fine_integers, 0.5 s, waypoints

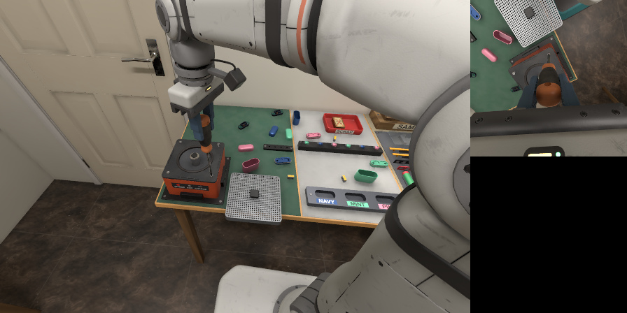R 350 280 269, -1 -1 -100, -93 37 0, 31. Base. Head 8 48. Camera 1 161 580, 66 9 -74, 14 -99 0
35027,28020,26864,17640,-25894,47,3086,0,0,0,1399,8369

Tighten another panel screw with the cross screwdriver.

35236,27766,26541,318,-31425,20,2160,3,0,-5,1399,8378
